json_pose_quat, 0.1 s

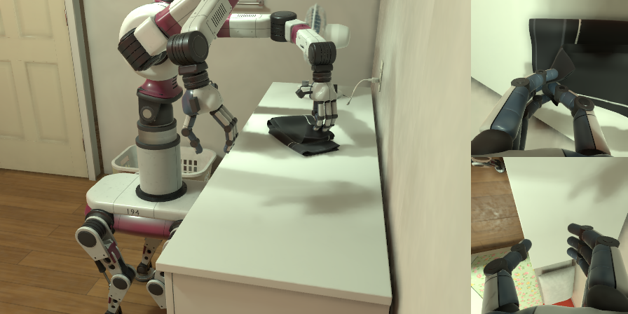R 388 -504 976, 24 0 -97, 97 -1 24, 59, tips 0 -40 145, 23 38 147, 0 38 147, -23 38 147. L 621 -28 878, 8 -10 -99, -56 82 -13, 2, tips 0 7 145, 23 4 144, 0 -13 148, -23 -1 145. Camera 682 -1517 1400, -21 89 -40, 97 23 0
{"right": {"position": [0.388, -0.504, 0.976], "rotation": [0.083, 0.704, 0.700, 0.085], "gripper": 0.059, "thumb": [0.000, -0.040, 0.145], "index": [0.023, 0.038, 0.147], "middle": [0.000, 0.038, 0.147], "ring": [-0.023, 0.038, 0.147]}, "left": {"position": [0.621, -0.028, 0.878], "rotation": [0.022, -0.298, 0.953, -0.061], "gripper": 0.002, "thumb": [0.000, 0.007, 0.145], "index": [0.023, 0.004, 0.144], "middle": [0.000, -0.013, 0.148], "ring": [-0.023, -0.001, 0.145]}}

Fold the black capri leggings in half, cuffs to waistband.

{"right": {"gripper": 0.060}, "left": {"position": [0.625, -0.033, 0.850], "rotation": [0.024, -0.298, 0.952, -0.063], "gripper": 0.000, "thumb": [0.000, -0.007, 0.138], "index": [0.023, 0.006, 0.143], "middle": [0.000, 0.001, 0.143], "ring": [-0.023, 0.001, 0.144]}}
